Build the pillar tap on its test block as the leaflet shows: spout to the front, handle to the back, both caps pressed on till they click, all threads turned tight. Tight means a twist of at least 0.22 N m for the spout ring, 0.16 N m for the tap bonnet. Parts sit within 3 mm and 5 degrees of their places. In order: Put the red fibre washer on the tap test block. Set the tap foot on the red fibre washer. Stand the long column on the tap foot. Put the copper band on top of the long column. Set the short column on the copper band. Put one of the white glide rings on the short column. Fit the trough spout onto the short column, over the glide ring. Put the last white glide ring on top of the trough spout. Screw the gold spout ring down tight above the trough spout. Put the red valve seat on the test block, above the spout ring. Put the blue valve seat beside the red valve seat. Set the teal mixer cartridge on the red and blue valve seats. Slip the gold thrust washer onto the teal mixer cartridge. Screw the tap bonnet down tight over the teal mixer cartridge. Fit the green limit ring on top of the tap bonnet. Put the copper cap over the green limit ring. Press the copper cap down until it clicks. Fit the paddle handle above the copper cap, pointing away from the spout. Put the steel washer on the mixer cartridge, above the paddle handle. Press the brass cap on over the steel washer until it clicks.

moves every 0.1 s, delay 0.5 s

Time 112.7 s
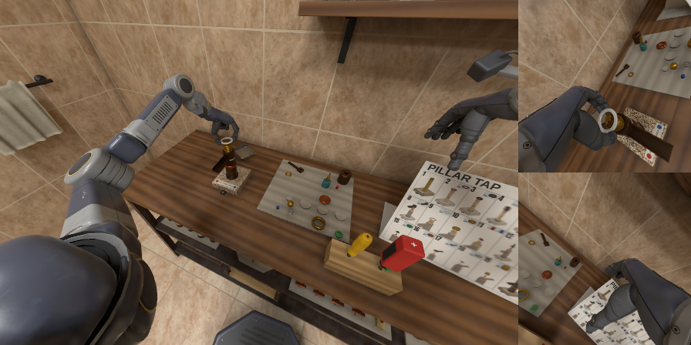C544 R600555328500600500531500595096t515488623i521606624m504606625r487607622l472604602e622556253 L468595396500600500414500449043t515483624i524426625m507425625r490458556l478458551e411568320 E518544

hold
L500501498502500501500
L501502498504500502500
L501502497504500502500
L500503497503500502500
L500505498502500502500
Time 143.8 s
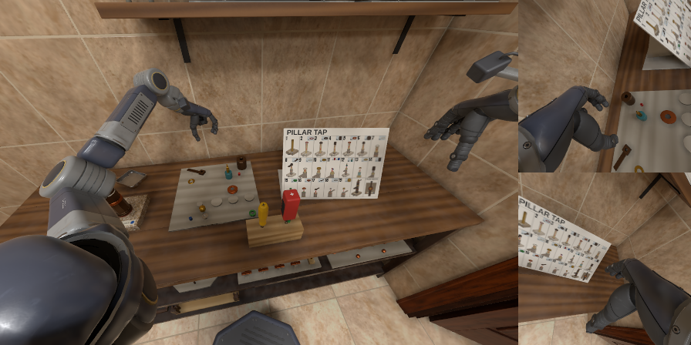C544 R600556328500600500531500595096t515488623i521606624m504606625r487607622l472604602e620557256 L448589398500600501431501427056t515489625i524418626m506417626r490460566l478461559e400568312 E518544

hold
hold
hold
hold
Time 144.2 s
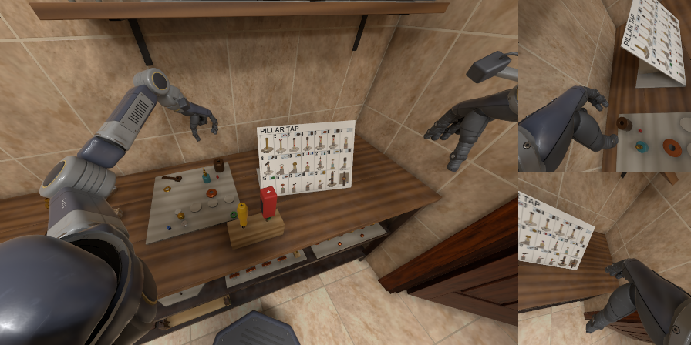C544 R600556328500600500531500595096t515488623i521606624m504606625r487607622l472604602e621557254 L448589398500600501431501427056t515489625i524418626m506417626r490460566l478461559e402568313 E518544

hold
hold
hold
hold
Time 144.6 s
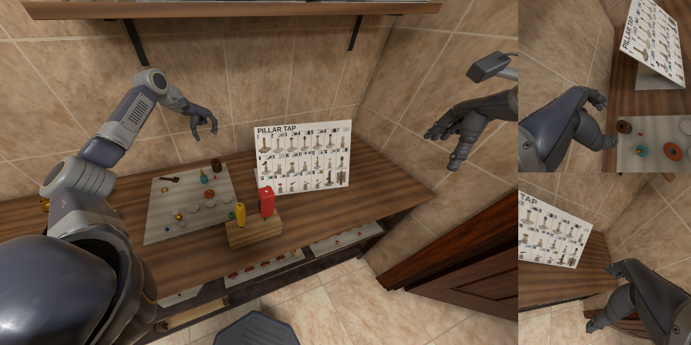C544 R600556328500600500531500595096t515488623i521606624m504606625r487607622l472604602e622557253 L448590398500600501431501427056t515489625i524418626m506417626r490460566l478461559e403568314 E518544

Lt500501500i499497500m500504499
Lt500508501i497489501m499521490
Lt500516500i495482500m499535471
Lt500520498i494483498m500530461
Lt500515498i494489497m501516463
hold
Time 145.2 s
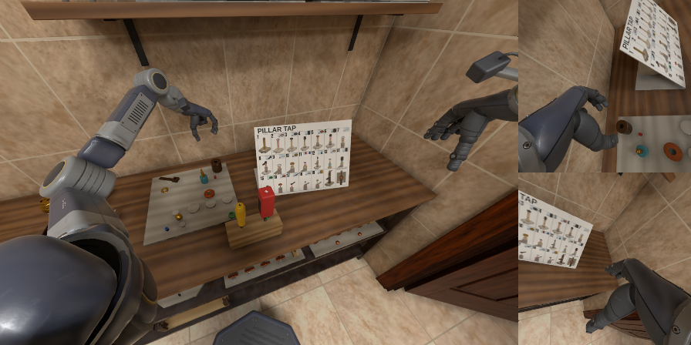C544 R600556328500600500531500595096t515488623i521606624m504606625r487607622l472604602e622557253 L448590398500600501431501427057t515489625i524418626m506417626r490460566l478461559e403568314 E518544

hold
Lm500500496
Lm500500498
L500500499500499500500t500488502i500513502
